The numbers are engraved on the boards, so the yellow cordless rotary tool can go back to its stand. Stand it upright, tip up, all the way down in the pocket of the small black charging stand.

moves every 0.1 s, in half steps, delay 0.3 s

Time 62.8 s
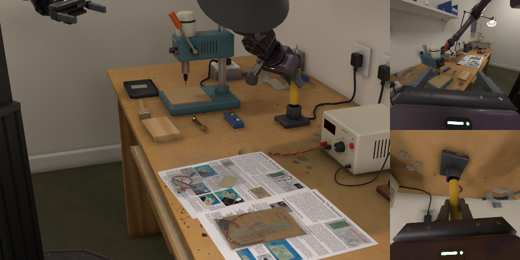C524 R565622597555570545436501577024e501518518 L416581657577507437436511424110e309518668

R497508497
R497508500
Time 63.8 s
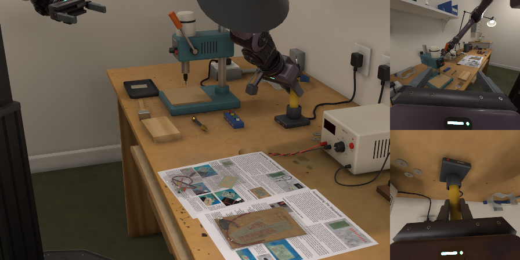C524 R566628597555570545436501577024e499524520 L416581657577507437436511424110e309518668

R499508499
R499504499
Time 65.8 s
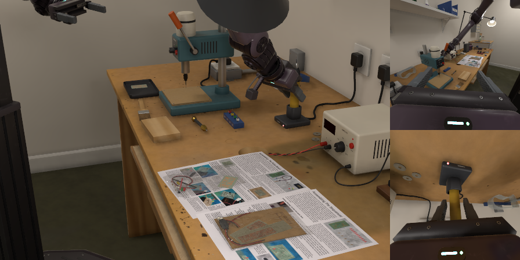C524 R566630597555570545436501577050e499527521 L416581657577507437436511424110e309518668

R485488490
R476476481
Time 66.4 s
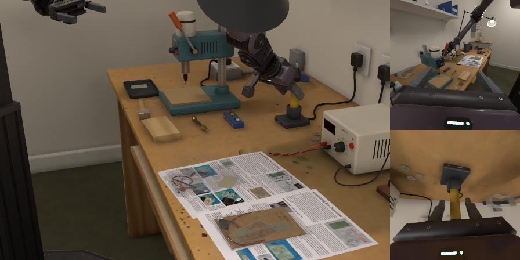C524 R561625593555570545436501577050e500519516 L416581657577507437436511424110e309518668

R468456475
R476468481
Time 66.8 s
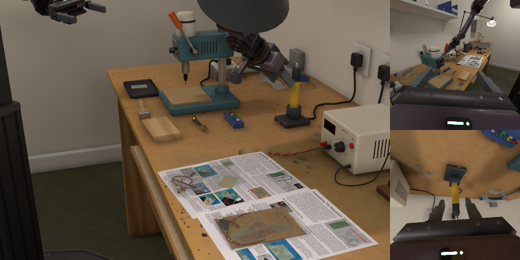C524 R553614587555570545436501577050e505501515 L416581656577507437436511424110e309518668

R499498499
hold
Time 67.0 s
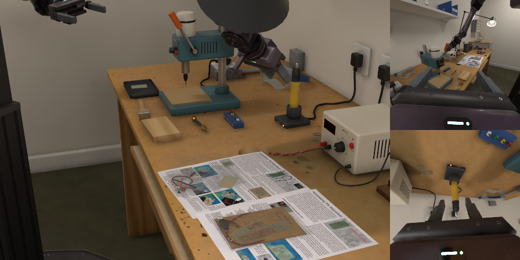C524 R552612586555570545436501577050e505497516 L416581657577507437436511423110e309518668

hold
hold
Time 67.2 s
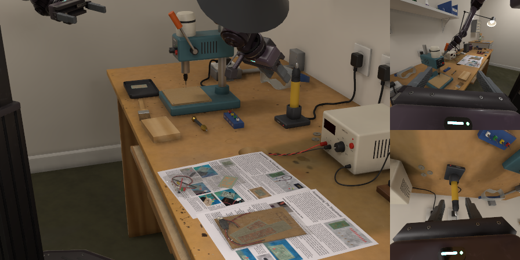C524 R552612586555570545436501577050e505497516 L416581657577507437436511424110e309518668

hold
R497496500
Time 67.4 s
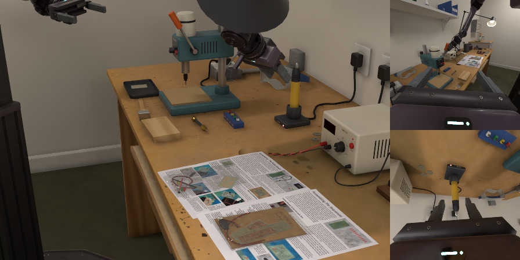C524 R552612586555570545436501577050e505497516 L416581656577507437436511424110e309518668

hold
hold
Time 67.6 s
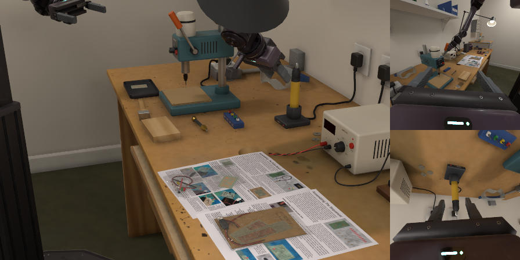C524 R552612586555570545436501577050e505497516 L416581657577507437436511424110e309518668

hold
hold
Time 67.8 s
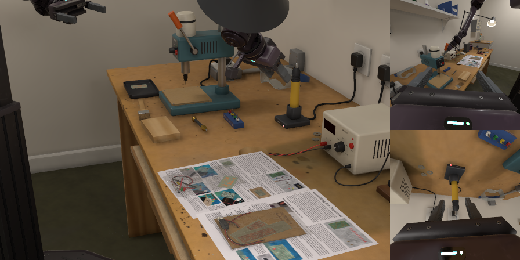C524 R552612586555570545436501577050e505497516 L416581657577507437436511424110e309518668

hold
hold
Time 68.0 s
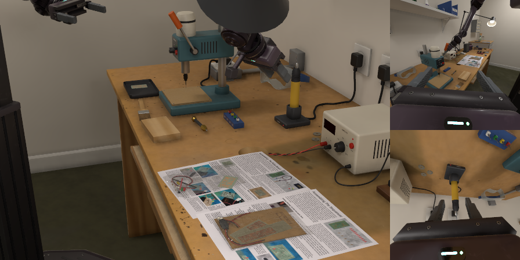C524 R552612586555570545436501577050e505497516 L416581657577507437436511424110e309518668

hold
hold
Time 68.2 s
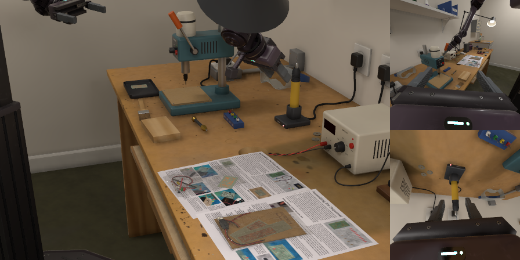C524 R552612586555570545436501577050e505497516 L416581657577507437436511424110e309518668

hold
hold
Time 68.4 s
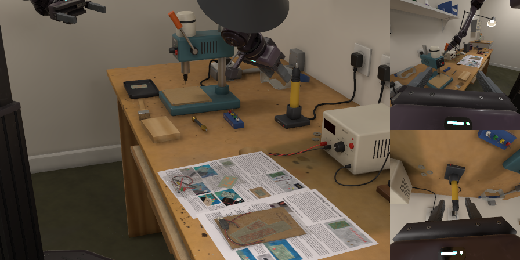C524 R552612586555570545436501577050e505497516 L416581657577507437436511424110e309518668

hold
hold
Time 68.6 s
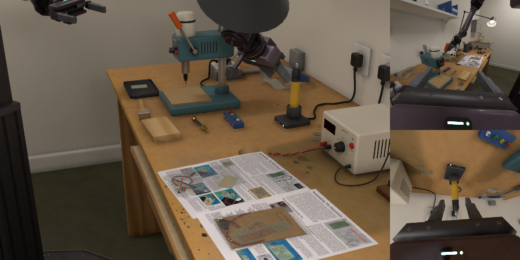C524 R552612586555570545436501577050e505497516 L416581657577507437436511424110e309518668

hold
hold
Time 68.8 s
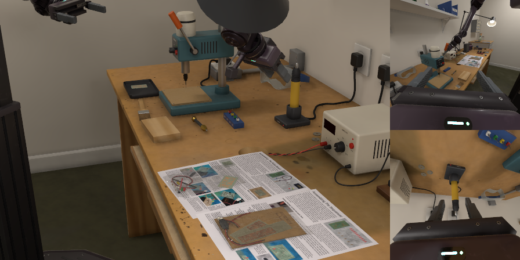C524 R552612586555570545436501577050e505497516 L416581657577507437436511424110e309518668

hold
hold
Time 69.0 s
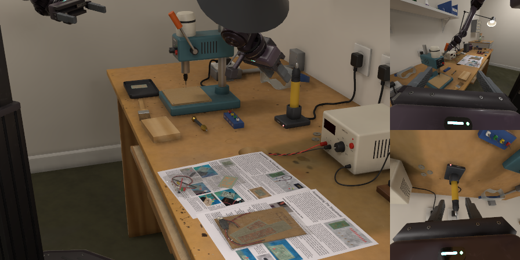C524 R552612586555570545436501577050e505497516 L416581657577507437436511424110e309518668

hold
hold
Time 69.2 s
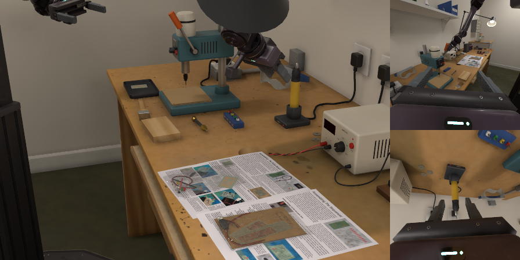C524 R552612586555570545436501577050e505497516 L416581657577507437436511424110e309518668

done
